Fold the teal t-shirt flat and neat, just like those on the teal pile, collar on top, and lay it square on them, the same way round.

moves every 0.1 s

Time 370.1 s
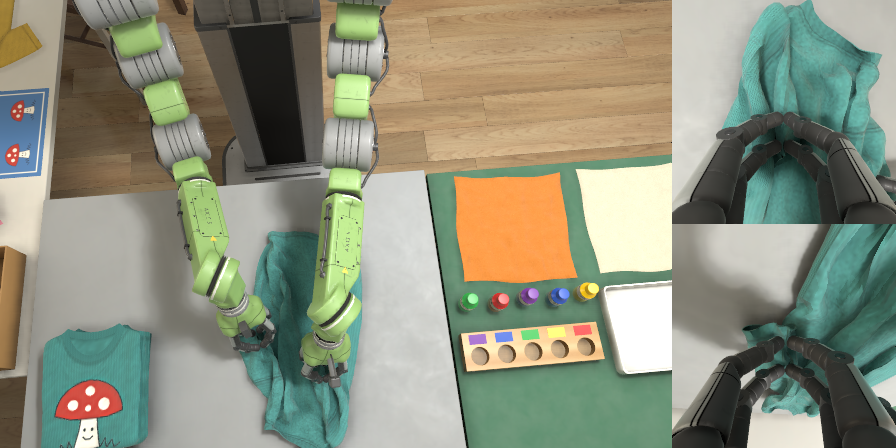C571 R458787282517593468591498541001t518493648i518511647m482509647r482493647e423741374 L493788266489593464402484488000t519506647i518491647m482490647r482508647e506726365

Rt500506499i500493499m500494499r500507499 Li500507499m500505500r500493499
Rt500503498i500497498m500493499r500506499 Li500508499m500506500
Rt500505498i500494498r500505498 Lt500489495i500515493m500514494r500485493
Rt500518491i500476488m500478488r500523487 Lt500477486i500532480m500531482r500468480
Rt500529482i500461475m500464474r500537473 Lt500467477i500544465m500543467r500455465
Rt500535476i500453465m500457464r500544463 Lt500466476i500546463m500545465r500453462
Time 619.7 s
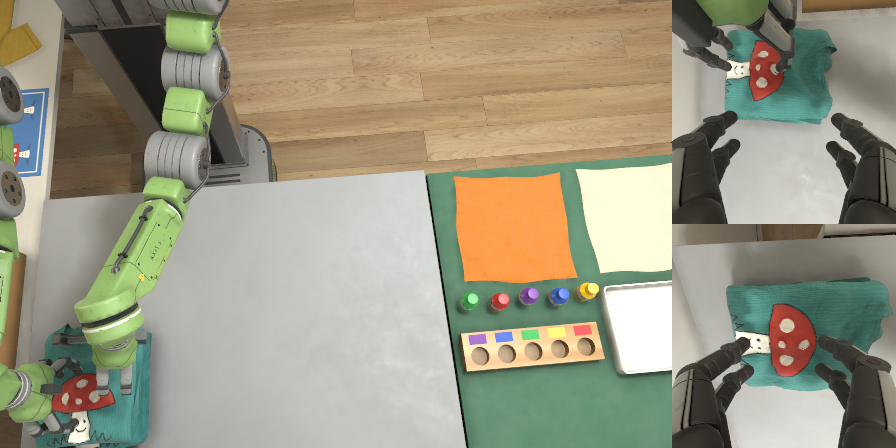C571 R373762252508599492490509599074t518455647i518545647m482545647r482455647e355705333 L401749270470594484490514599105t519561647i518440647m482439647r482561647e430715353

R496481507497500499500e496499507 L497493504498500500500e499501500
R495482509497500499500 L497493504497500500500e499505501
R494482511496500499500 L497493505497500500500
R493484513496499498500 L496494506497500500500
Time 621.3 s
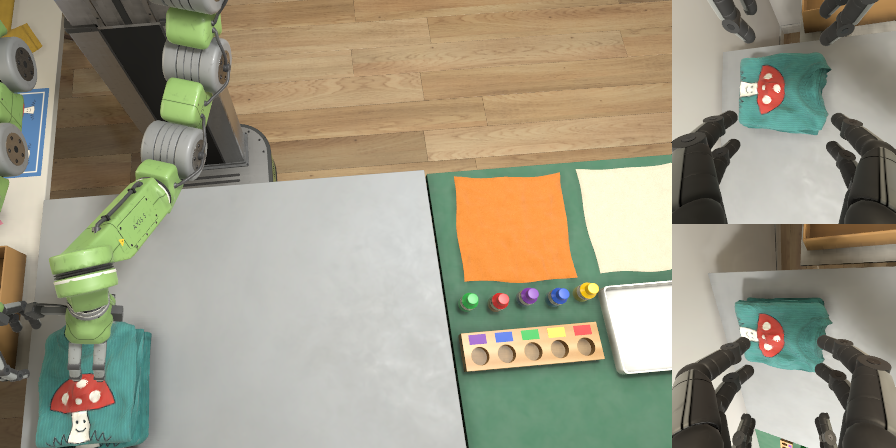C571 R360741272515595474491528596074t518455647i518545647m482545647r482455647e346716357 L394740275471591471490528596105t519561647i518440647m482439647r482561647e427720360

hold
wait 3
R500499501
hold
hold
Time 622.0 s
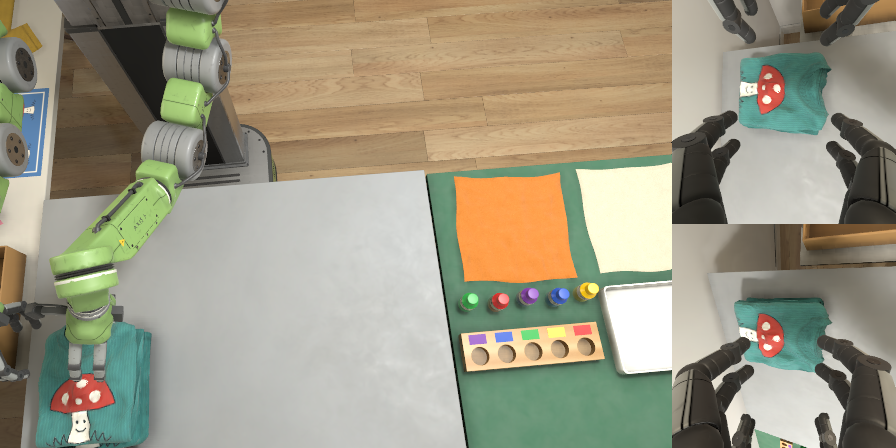C571 R360741272515595474491528596074t518455647i518545647m482545647r482455647e346716357 L394740275470591471490528596105t519561647i518440647m482439647r482561647e427720360

R500498507t500494500i500506500m500506500r500494500 L503497508499500500500t500506500i500493500m500494500r500506500
R499497514499500500500t500489500i500511500m500511500r500489500 L506496516t500511500i500488500m500489500r500512500
R499495523497500500500t500484500i500516500m500516500r500484500 L509495524498499498500t500512500i500488500m500489500r500512500
R499493529497500500500t500481500i500517500m500517500r500483500 L510494530497499498500
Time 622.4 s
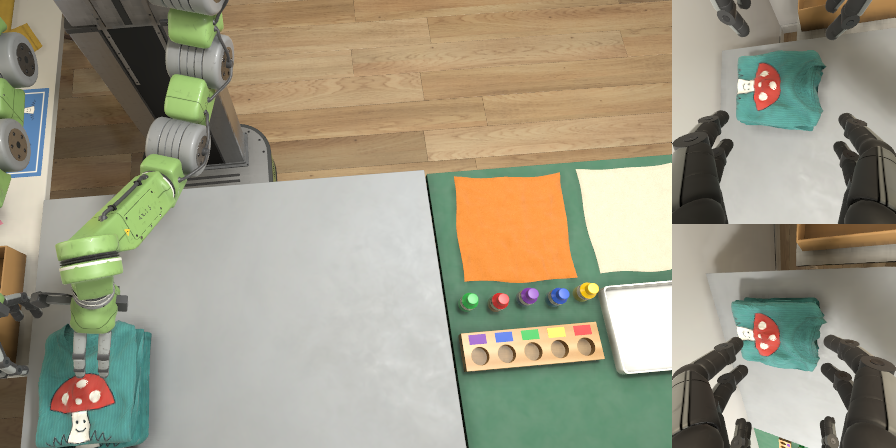C571 R360740277515595472491530595095t518444647i518555647m482555647r482444647e345718362 L396739280472591469490529595126t519571647i518428647m482428647r482572647e428723364

R499493531497500500500t500482500i500518500m500518500r500482500 L511493533497500498500i500498500
R499494530497500500500t500491500 L512494532498500498500
R499494529498500500500t500494499 L511495531498499498500
R499494529498500500500t500498500m500502500 L511495531498499497500
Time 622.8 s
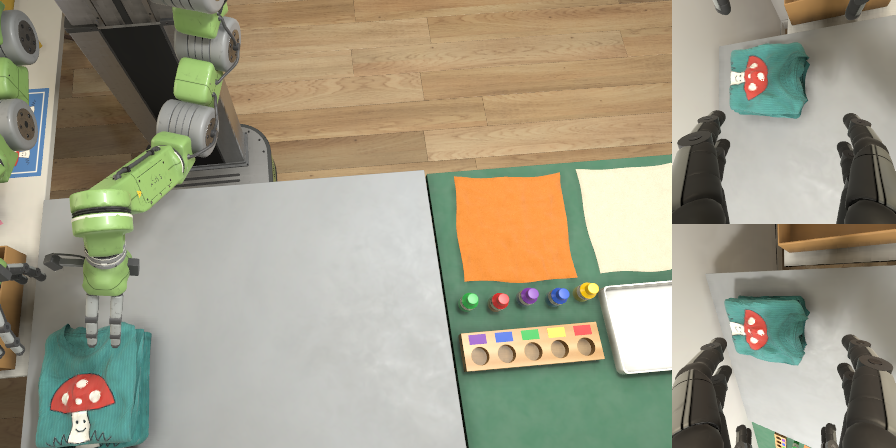C571 R359737289515593467491534594126t518427647i518574647m482573647r482426647e344722374 L401736294474590464490534593126t519574647i518426647m482426647r482574647e431727376

R499494530497500500500 L511494532498499497500
R499494530497500500500 L511494532497499498500
R499494531498500501500t500501500 L511495533497500498500
R499494530498499501500 L511495531498500498500
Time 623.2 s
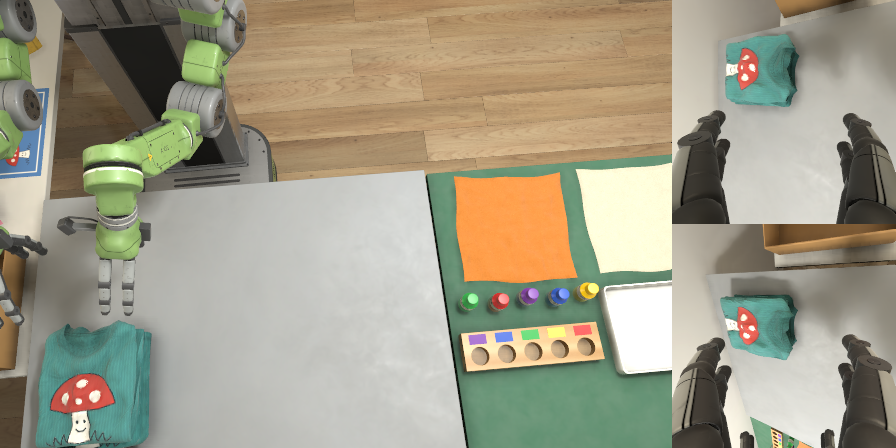C571 R359735302514592463491538592126t518426647i518574647m482574647r482426647e344724386 L406734307478589460490539592126t519574647i518426647m482426647r482574647e433730388

R499495524498499500500e499502514 L509496525499500498500e505497524
R499497516499500500500e499504506 L506497518499500498500e504495520
R499499508e499502506 L503498510e502498510
hold
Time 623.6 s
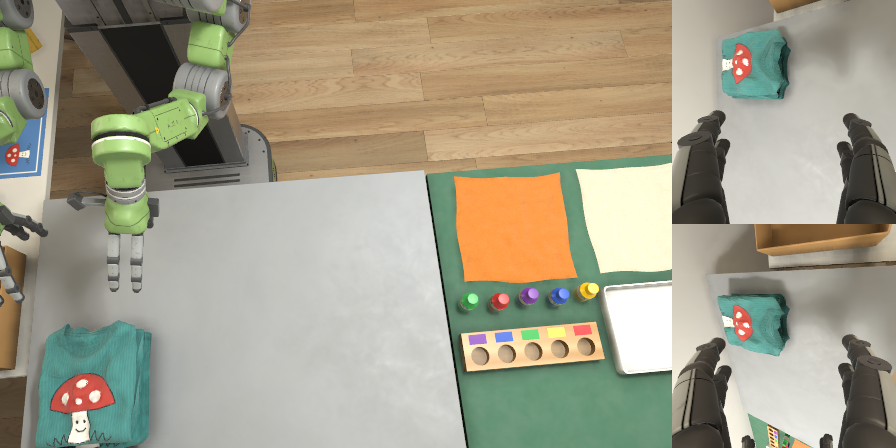C571 R358733309514591461490541591126t518426647i518574647m482574647r482426647e343726392 L409733315480588458491541591126t519574647i518426647m482426647r482574647e435729396

R500500501
hold
hold
hold
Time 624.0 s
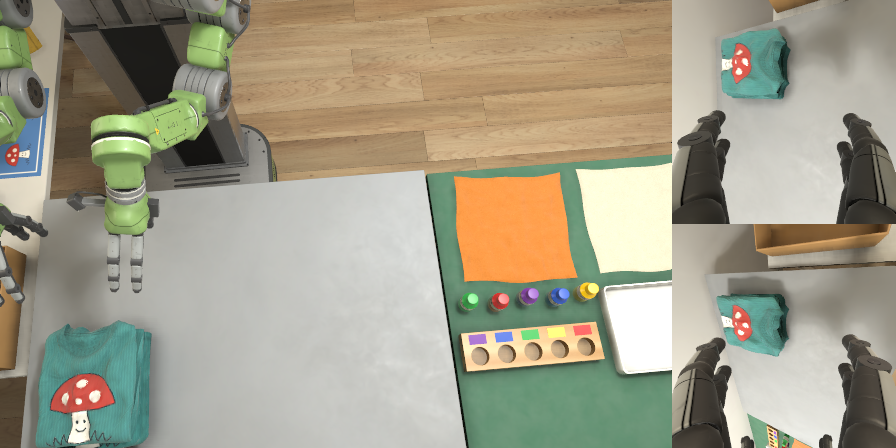C571 R358733309514591461490540591126t518426647i518574647m482574647r482426647e343726392 L409733314480589458491541591126t519574647i518426647m482426647r482574647e435729396

hold
hold
hold
hold
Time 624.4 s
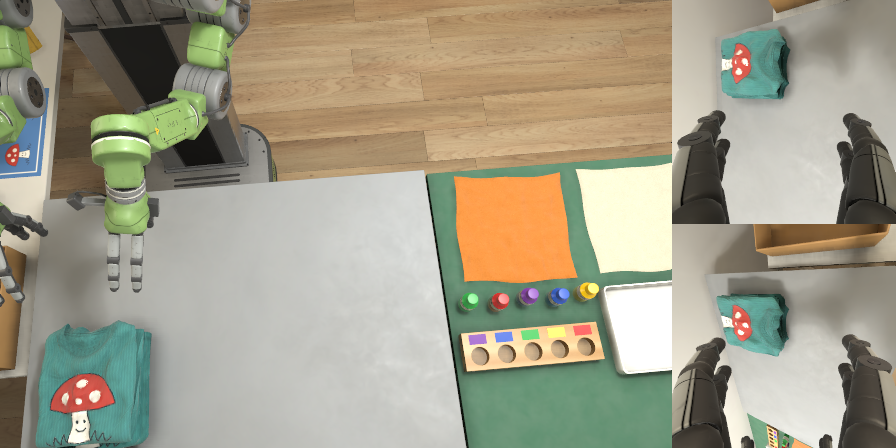C571 R358733309514591461490540591126t518426647i518574647m482574647r482426647e343726392 L409732315480589458491541591126t519574647i518426647m482426647r482574647e435729396

hold
hold
hold
hold
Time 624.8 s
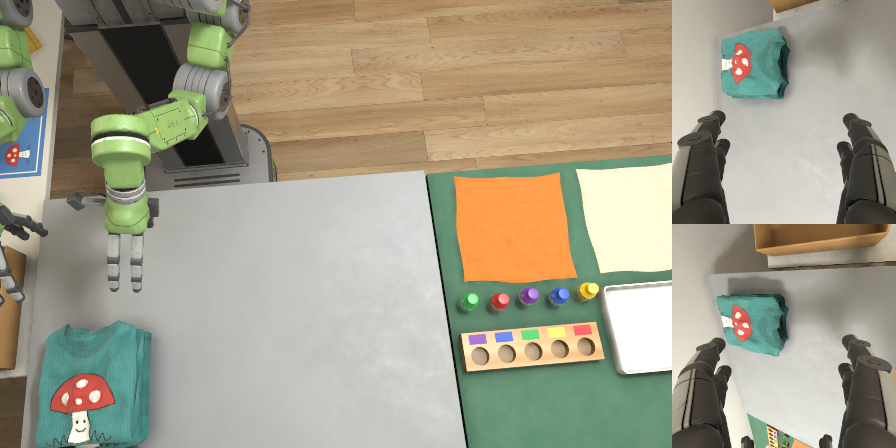C571 R358733309514591461490540591126t518426647i518574647m482574647r482426647e343726392 L409732315480589458491541591126t519574647i518426647m482426647r482574647e435729396

done
